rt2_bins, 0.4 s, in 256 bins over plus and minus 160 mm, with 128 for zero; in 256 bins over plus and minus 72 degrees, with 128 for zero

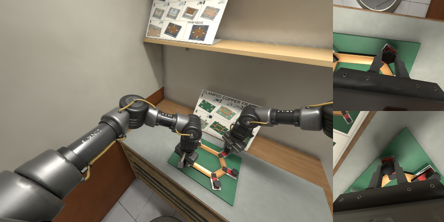R 531 -324 66, 1 0 -100, -88 -48 0, 30. L 431 -60 67, 0 0 -100, 57 82 0, 31. Base. Camera 135 9 690, 75 8 -65, 10 -99 0

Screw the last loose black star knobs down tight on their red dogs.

0 128 128 129 128 128 119 202 128 128 127 128 128 119 206 128 128 128
